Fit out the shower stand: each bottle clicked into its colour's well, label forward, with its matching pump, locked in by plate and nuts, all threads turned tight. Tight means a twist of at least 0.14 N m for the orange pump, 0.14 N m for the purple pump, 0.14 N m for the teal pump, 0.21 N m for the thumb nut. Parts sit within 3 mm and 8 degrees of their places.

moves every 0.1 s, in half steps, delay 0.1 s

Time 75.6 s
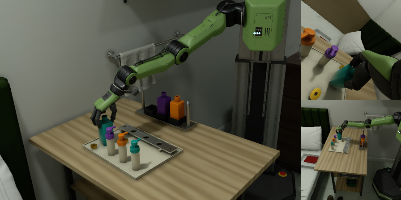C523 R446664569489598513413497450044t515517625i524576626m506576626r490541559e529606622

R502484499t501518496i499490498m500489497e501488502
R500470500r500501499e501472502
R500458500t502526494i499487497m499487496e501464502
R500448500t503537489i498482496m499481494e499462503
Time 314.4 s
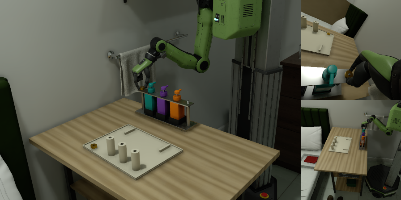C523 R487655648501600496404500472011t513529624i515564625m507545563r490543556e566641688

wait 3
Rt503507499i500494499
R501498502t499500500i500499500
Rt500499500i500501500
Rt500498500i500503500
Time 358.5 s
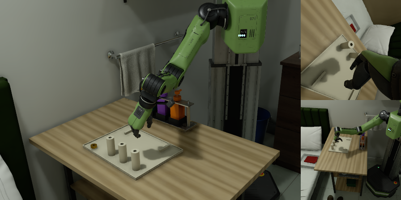C523 R484662544513580559422545456025t515519625i515574626m506544574r490540566e519625595

R397508550486568529500
R395518549482564531500
R393528545478558530500
R395538538474552532500
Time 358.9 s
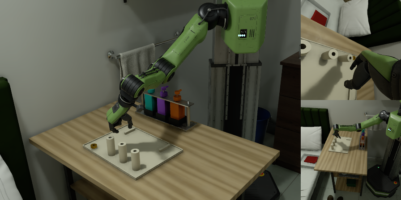C523 R463664554521588542403525496025t515519625i515574626m506544574r490540566e510620601

R400542531468546534500
R408546522464540534500
R423544513464532529500
R445536507470524523500
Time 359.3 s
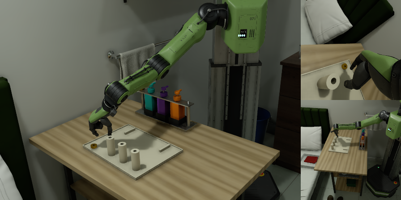C523 R442673559510598516404506527025t515519625i515574626m506544574r490540566e505617605

R468524502480514514500
R487512501490506508500
R497502499
hold
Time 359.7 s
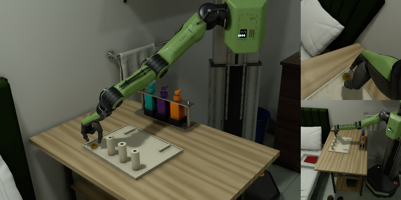C523 R433678560500600500407500538025t515519625i515574626m506544574r490540566e504618607

hold
hold
R501508502
R501514504500498500500
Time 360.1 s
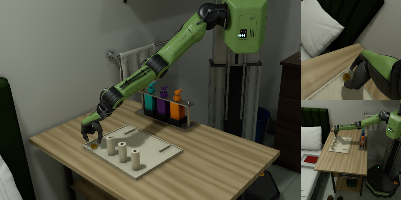C523 R433678560500600500407500538025t515519625i515574626m506544574r490540566e504618607

R501522504500496500500
R501524502500492500500
R500522500500492500500
R502516499500494500500
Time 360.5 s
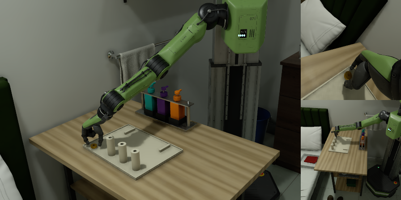C523 R433683560500600500406500534025t515519625i515574626m506544574r490540566e505619608

R502510499
R500504500
hold
hold
hold
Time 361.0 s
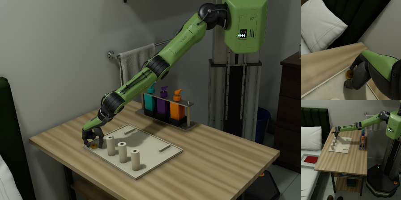C523 R433684560500600500405500532025t515519625i515574626m506544574r490540566e505619607

hold
Rt500510500i500491500
Rt500504500i500497500
Rt500511498i501490498m500500499r500500498
Rt499505500i500494500m500500501r500500501
Rt500503500i500496500m500500501r500500501
